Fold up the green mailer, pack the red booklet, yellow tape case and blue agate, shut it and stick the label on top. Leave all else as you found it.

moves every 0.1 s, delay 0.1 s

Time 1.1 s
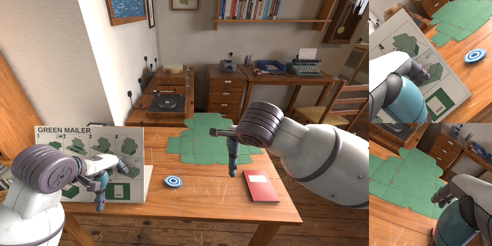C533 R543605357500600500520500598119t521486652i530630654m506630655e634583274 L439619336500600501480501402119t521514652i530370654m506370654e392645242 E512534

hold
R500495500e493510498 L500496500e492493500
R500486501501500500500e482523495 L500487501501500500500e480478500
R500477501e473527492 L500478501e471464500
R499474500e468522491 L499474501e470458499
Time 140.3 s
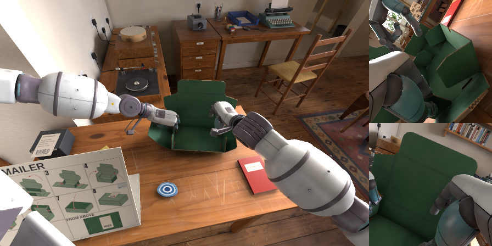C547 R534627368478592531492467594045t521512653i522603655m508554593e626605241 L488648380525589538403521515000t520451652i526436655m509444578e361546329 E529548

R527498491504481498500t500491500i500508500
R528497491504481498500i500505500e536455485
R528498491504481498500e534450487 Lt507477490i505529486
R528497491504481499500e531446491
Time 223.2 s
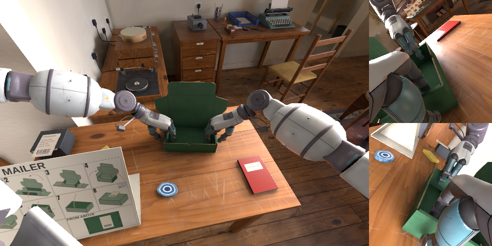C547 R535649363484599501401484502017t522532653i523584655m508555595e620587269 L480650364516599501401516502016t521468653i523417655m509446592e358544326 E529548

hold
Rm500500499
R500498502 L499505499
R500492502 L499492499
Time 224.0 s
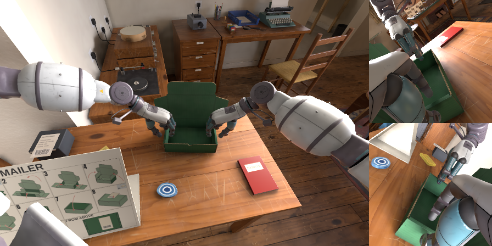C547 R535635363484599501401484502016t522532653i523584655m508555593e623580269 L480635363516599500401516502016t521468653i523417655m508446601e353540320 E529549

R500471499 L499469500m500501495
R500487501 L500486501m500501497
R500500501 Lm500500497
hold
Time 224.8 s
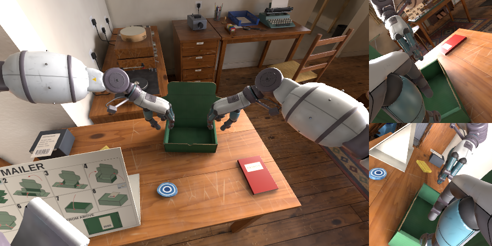C547 R535627363484599501401484502017t522532653i523584655m508555593e625576269 L480627363516599499401516502016t521468653i523417655m509446593e352539318 E529548

R500500498 L500500499
hold
hold
hold
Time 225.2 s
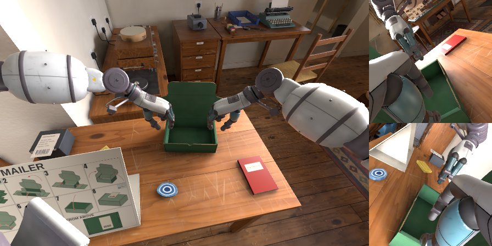C547 R535627363484599501401484502017t522532653i523584655m508555593e625576269 L480627363516599499401516502016t521468653i523417655m509445593e352539318 E529548

R499501500
hold
Rt499494501i499509500m500501503
Rt499473502i499528498m499511522
Rt498452496i502555488m497547545
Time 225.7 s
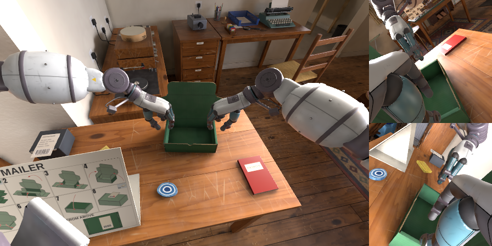C547 R535627362484599501401484502024t521528654i522590655m508555596e625576269 L479627363516599499401516502016t521468653i523417655m509445593e352539318 E529549

Rt499438481i502559479m499588537
Rt498453478i504543479m501589512
Rt499474482i504520487m499555492
Rt502491491i504508494
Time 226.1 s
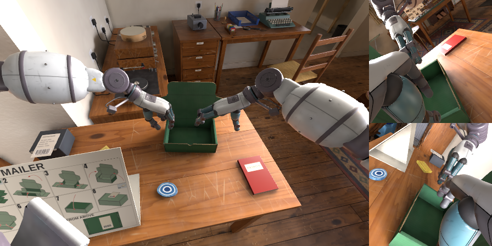C547 R535627362484599501401484502119t519462637i527655634m507648638e625576269 L479627363516599499401516502016t521468653i523417655m509445593e352539318 E529548

Rt502496495m499507496
hold
Rt501505503i501499501m500501500 L499500500
R503501497500503499500i500495505m500496505 L494497501
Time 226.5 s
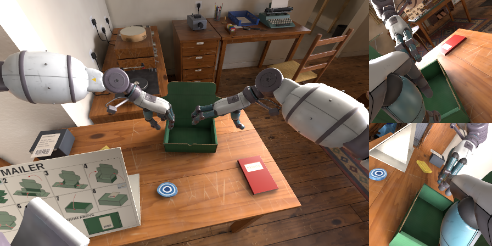C547 R535627362484599501401484502119t521456630i530660630m506659631e625576269 L479627363516599499401516502016t521468653i523417655m509445593e352539318 E529548

R507502493500507499500t500505505i500495505 L488493503500500499500
R513503487500513498500t500503505i500495505m500496505 L479488504500500498500
R518503482500517498500t500501502i500499501m499500500 L472484505500500497500
R522504478500521497500t500506503i500495503m500497501e531490462 L465479507500499496500
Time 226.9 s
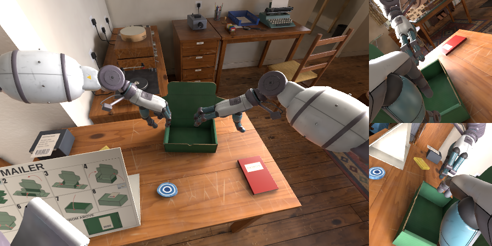C547 R539628359486599502402486514119t521463637i530654636m506655637e632576261 L474623364517598499402517502016t521468653i523417655m509445593e347539311 E529549

R524505476500524496500t500501501i500498502m500497502 L462477508500500496500
R526506476500525496500t500504502i500496502m500497502 L462478508499500497500
R525506475500525496500t500508504i500494503m500496501 L466480507499500497500
R526506476500525496500t500498499i500501500m500501500 L472483507e490502478
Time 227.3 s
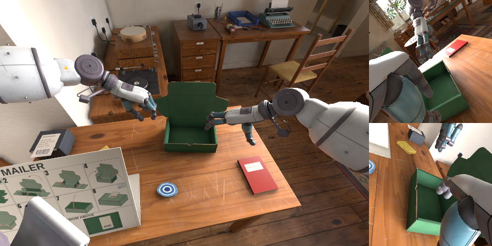C547 R549630350493600506411491545119t521466639i530650639m506652639e643571245 L459615367523597499403523502016t521468653i523417655m509445593e340538299 E529548

R525505476500525496500t500499500i500500501m500500501 L477486506500500498500e492503483
R525506476500525497500t500502502i500497502m500499501 L482490504e494503488
R525505476500525496500t500496499i500502499m500500501 L486492503500500499500e496501492
R525506476500525496500t500495498i500503498m500501500 L492497501e498501495
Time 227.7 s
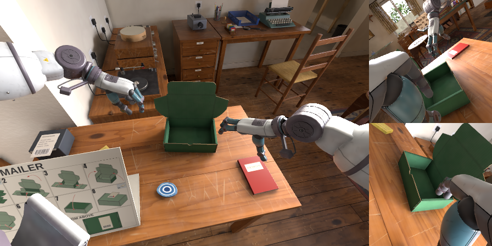C547 R559631340500600507432495573119t521469641i530648641m506651639e650569229 L450609369525597499403525502016t521468653i523417655m509445593e337539293 E529549

R525505477500525496500 L497498501
R524505479500524496500
R522505481500521496500
R518504484500518497500
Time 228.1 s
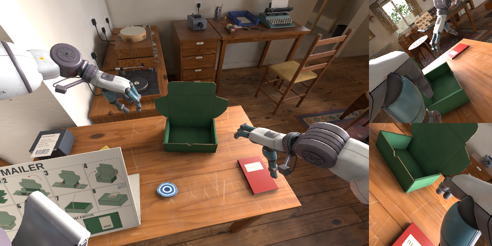C547 R569634331507600506460497592119t521463639i530651638m506652639e652572217 L449608369526597499403526502016t521468653i523417655m509445593e337539293 E529548

R514503486499515497500
R511502490500511497500
R507502493500508498500
R505502496
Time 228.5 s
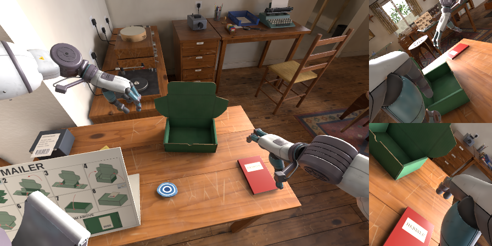C547 R575635326511599504478498598119t521463639i530651638m506652639e652574213 L449608369525597499403525501016t521468653i523417655m509445593e337539293 E529548

hold
hold
hold
hold
hold
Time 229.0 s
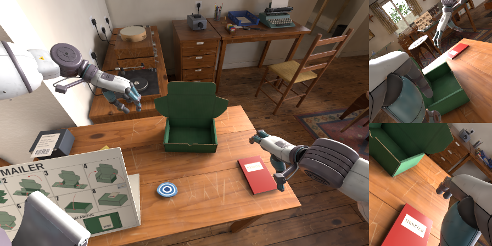C547 R576635325512599504480499598119t521463639i530651638m506652639e652574212 L449608369525597499403525501016t521468653i523417655m509445593e337539293 E529548

L500500501
hold
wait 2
R500507500
R500515500e498504501
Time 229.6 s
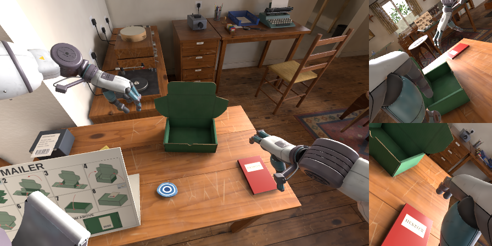C547 R576635325512599504480499598119t521463639i530651638m506652639e652574212 L449608370525597499403525501016t521468653i523417655m509445593e337539293 E529549

R500526500500501500500e496509501 L501500500
R500531500
R499535499
R499534500500501500500
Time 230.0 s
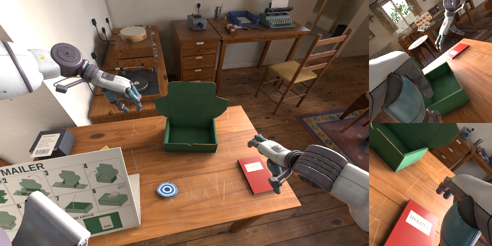C547 R576646325512599503481499598119t521463639i530651638m506652639e651579212 L449608370525597499403525501016t521468653i523417655m509445593e337539293 E529548

R499530500
R500526499
R500519500
R500514500e498504500
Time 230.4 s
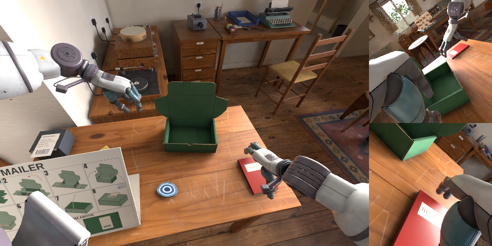C547 R576657325512599503482499598119t521463639i530651638m506652639e648584211 L449608370525597499403525501016t521468653i523417655m509445593e337539293 E529549

R500507500
hold
hold
hold
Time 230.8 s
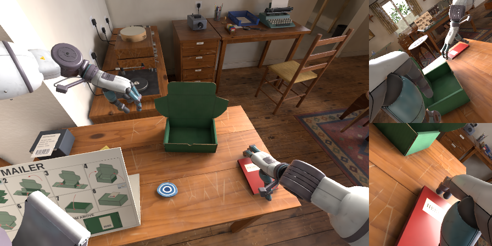C547 R576660325512599503482499598119t521463639i530651638m506652639e648585211 L449608370525597499403525501016t521468653i523417655m509445593e337539293 E529548

R500500500
hold
Rt500505502i500497503m500496503
Rt500508505i500493506m500493506
Rt500511507i500490508m500490508
Rt500509506i500489508m500489508
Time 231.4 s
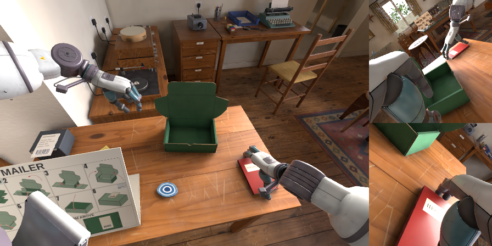C547 R575660325512599504482499598119t521469642i530645644m506648644e648585212 L449608370525597499403525501016t521468653i523417655m509445593e337539293 E529549

Rt500504503i500489507m500487508
Rt501492494i500499500m500485507
Rm500483506
Rt500501499i500494503m500495501
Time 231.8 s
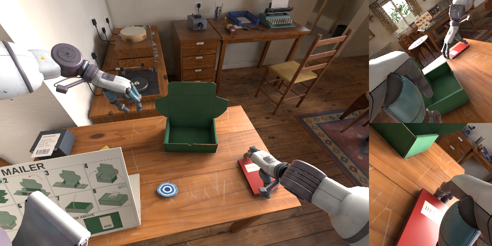C547 R575659326512599506482497598119t522465640i530641647m505641650e648585211 L449608370525597499403525501016t521468653i523417655m509445593e337539293 E529549

Rt500509504i500489505m501493500
Rt500514507i500485506m501491501
Rt500513506i500486505
Rt500513505i500483506m500489503
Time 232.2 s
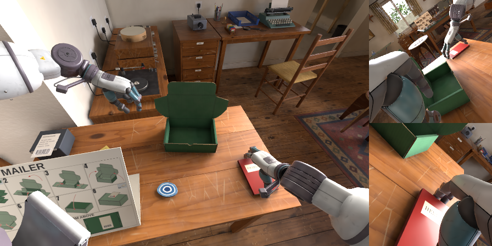C547 R575659326512599506482496598119t522472644i530638649m506639649e648585211 L449608370525597499403525501016t521468653i523417655m509445593e337539293 E529548

Ri500482506
hold
Ri500483506
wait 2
R501496499t499510503i500481506 L494504496500503500500t500504501i500496500
R501485499 L487509491501506502500t500507501i499492500
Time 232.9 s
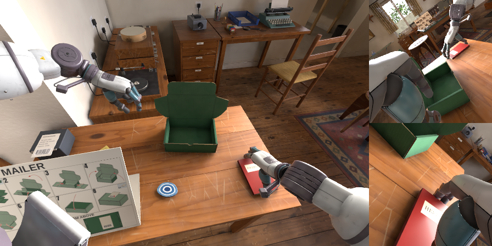C547 R575659326511599505482497598119t522473645i530639649m505639650e649584211 L449608370525597499403525502016t521468653i523417655m509445593e337539293 E529548

R501468500 L478515485503509503500t500510500i499490500
R499455501499499500500e508478506 L472518479504511504500t500511500i499489500
R494451503499494500500e509474510 L466522474505514505500t500511500i499490500
R489455506499487500500t497510503i499482506e507473513 L463524472505516506500t500511500i499490500
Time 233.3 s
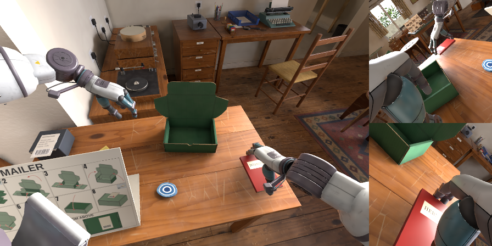C547 R575645325512599504481498598119t523473645i530639649m506638650e651577212 L440614363521598500403521515034t521480653i522404655m509445593e334539286 E529549

R484469510500479500500e504478516 L463525472505516506500t500511500i500489500e493502479
R481483513500474500500e502482519 L463525473505516507500t500511500i500489500e493502478
R478495513499472500500e500487523 L466524474505515506500t500510500i500491500e494502480
R479496515500473500500t497509503m501490503e498487525 L469521477504514506500e495499483
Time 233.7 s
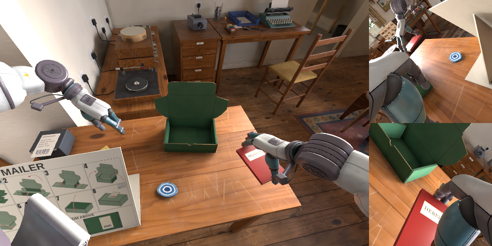C547 R569635329511599507453499588119t523473645i530639649m505639650e652569220 L424624352514599505408511538055t521493654i521390655m509445593e332540277 E529549

R479498514500473501500 L473518480503512505500
R479499514500472501500 L478515484503510504500
R479498514500472501500i500481506 L484511488502507503500
R479499514499473501500 L489508491501505503500
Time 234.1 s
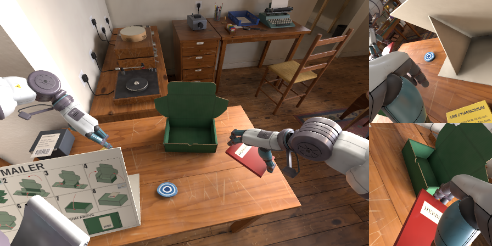C547 R560634335508599511424499564119t522472645i530638650m506638651e650565231 L414631345510599508415504552062t521498654i521387655m509445593e330539272 E529548

R479498514499473501500 L494504495
R478498515500473500500
R474498518500472500500e481502540
R469499521500473500500e476504546
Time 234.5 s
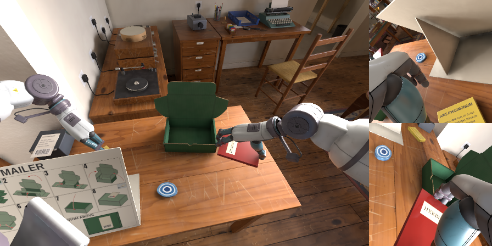C547 R551633341503599512405499532119t522472645i531638650m506638651e645565245 L412633343508599509416502555062t521498654i521387655m509445593e330538271 E529549

R461499526500477500500e469506551
R455501529500483500500e464508552
R451501532500490500500t498509503e462505550
R451503532e462505546
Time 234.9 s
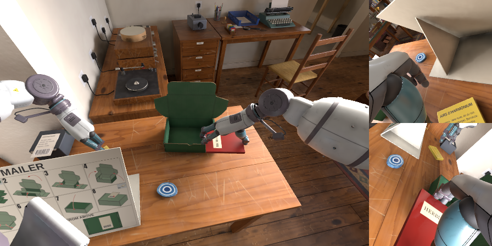C547 R535633352499599512400499503119t522472645i531638650m506638651e631568265 L412633343508599508416502555062t521498654i521387655m509445593e330539272 E529548

R453502530e464504540
R456501528e465503535 L500500500
R463501525e469501529
R469501521t499508502i499481506m499490502e474501523
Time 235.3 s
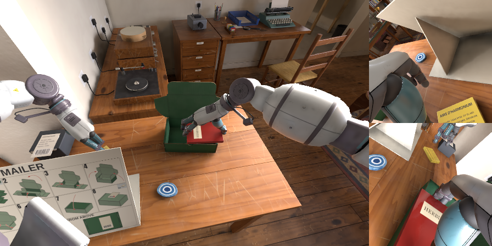C547 R517634364499599512400499501119t522472644i531638650m506638651e617569280 L412633343508599508416502555062t521498654i521387655m509445593e330539272 E529548

R477501515e481501516
R483500510
R492500506
hold
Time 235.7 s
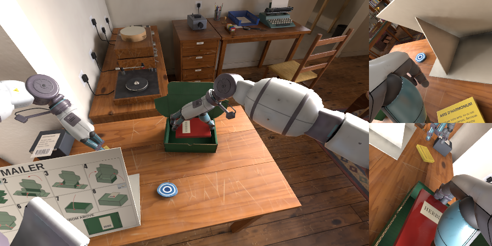C547 R508635369499599512400499501119t523473645i530639650m506638651e611570285 L412633343508599508416502555062t521498654i521387655m509445593e330539272 E529549

hold
R500499499
hold
R500504500
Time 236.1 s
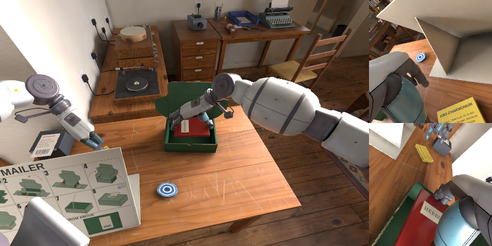C547 R508635370499599512400499501119t523473645i530639650m506638651e611570285 L412633343508599508416502555062t521498654i521387655m509445593e330539272 E529548

R500513500
R500524500
R500532500e494516498
R500535500t496507502m501490502e494517498
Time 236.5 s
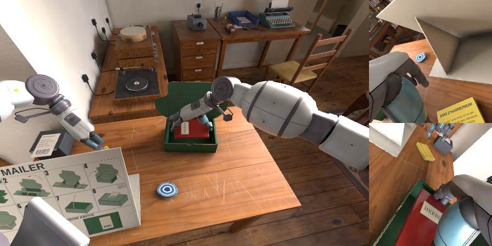C547 R508641370499599512400499501119t523473645i530639650m506638651e609575285 L412633343508599508416502555062t521498654i521387655m509445593e330539272 E529548

R500533500e494516498
R499529499e494515497
R500521500e495510498
R500516499
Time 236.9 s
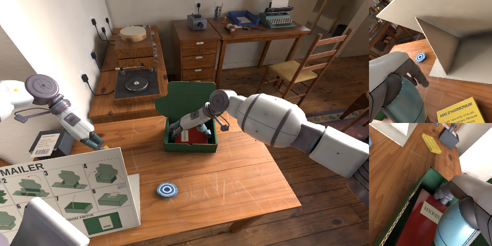C547 R508654370499599512400499501119t522473645i531638650m506638651e607580284 L412633343508599508416502555062t521498654i521387655m509445593e330538272 E529549

R500514499
R500509500
R501507500
hold
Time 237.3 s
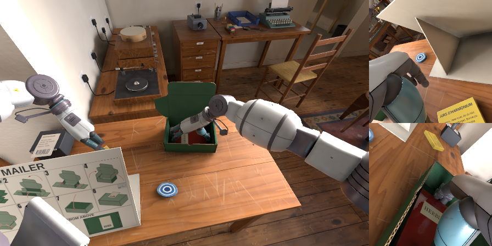C547 R508658370498599513400497501119t522473645i530638650m506638651e606583283 L412633343508599508416502555062t521498654i521387655m509445593e330539272 E529548

hold
hold
Rt500504502i500490504m500495501
Rt500501500i500499500m499500500
Rt500500499i500500499m500501500
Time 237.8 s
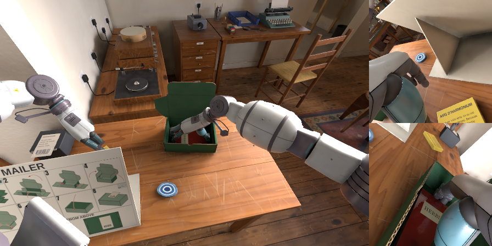C547 R508658370497599513400496501119t522472644i530639649m506639651e606583283 L412633343508599508416502555062t521498654i521387655m509445593e330539272 E529548

Rt500499499i500500499m500501500
R500505500i499500500m500500499
Rt500499499i500501500m500501499
Rt497495497i500504498m500505497
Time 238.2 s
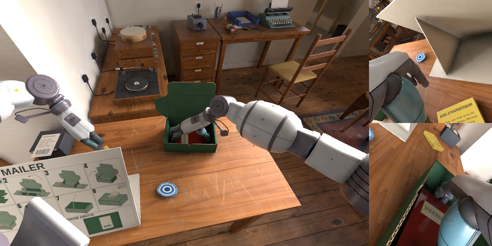C547 R508658370497599513400497501119t522471643i530641648m506640649e606583283 L412633343508599508416502555062t521498654i521387655m509445593e330539272 E529549

Rt496495496i500509493m500508494
Rt499496497i500510492m500508494
Rt501500500i500504495
R500495500t502503502i500497501m500499500
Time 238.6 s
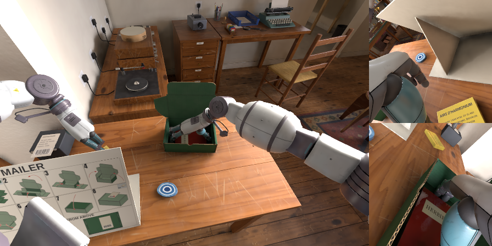C547 R508659370498599513400498501119t520465639i530650641m506648643e606583283 L412633343508599508416502555062t521498654i521387655m509445593e330539272 E529549

R500488500t501504502i500495503m500497502
R500479500t501504502
R501474500t500504502i500496502m500497501e506484503
R500467500t501500500i500499501m500499501e508481504
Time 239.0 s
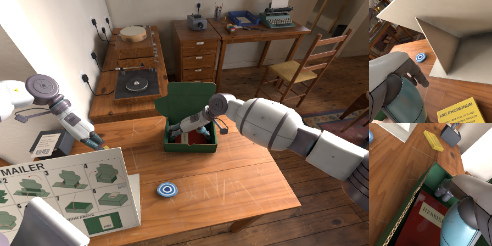C547 R508654370499599513400499501119t521470642i530646643m506646644e607579284 L412633343508599508416502555062t521498654i521387655m509445593e330539272 E529548

R500461500t500501500i500499501m500499500e508478504
R499461500t500506503i500495502m500497501e507480504
R500464501t499500500i500501500m500501500e505481503
R500474499t500498499i500502499e504487502
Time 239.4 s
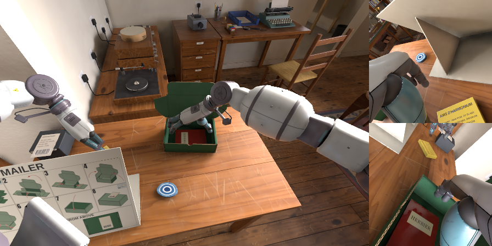C547 R508638370499599513400499501119t521474644i530642645m506643645e610571285 L412633343508599508416502555062t521498654i521387655m509445593e330539272 E529549

R500480500
R500487500
hold
R500499500
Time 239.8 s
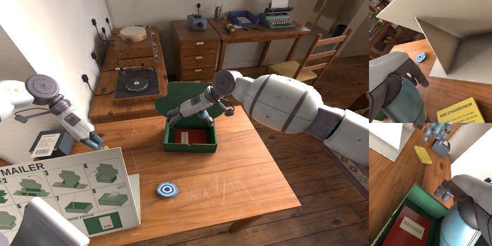C547 R508631370499599513400499501119t521471642i530645644m506646645e611568285 L412633343508599508416502555062t521498654i521387655m509445593e330539272 E529548

hold
R500500500
L500501500
L499508500500501500500
L498516499500503500500e501504505
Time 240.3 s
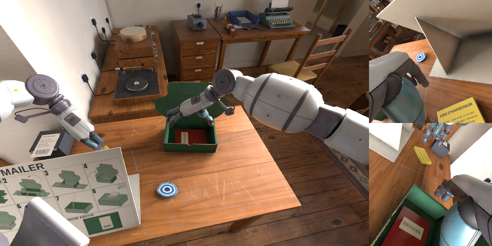C547 R508631370499599513400499501119t521471642i530645644m506646645e611568286 L412633343508599508416502555062t521498654i521387655m509445593e330538272 E529549

L496525499500505500500
L495530500500506500500
L495534500500506500500
L495534500500506500500
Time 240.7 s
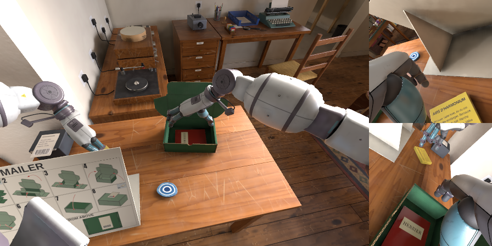C547 R508631370499599513400499501119t521471642i530645644m506646645e611568286 L410643343509599508420502560062t521498654i521387655m509445593e332539278 E529549

L495531499501505500500
L496525500501505500500e504502514
L497519499e504505511
L498513500500503500500
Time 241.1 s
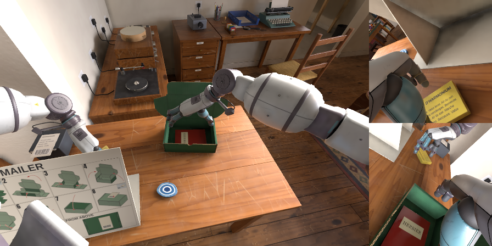C547 R508631370499599512400499501119t521471642i530645644m506646645e611568285 L409655343509599507425502566062t521498654i521387655m509445593e334540285 E529549

L499508499
hold
Lt501499500
Lt502496500i501502500
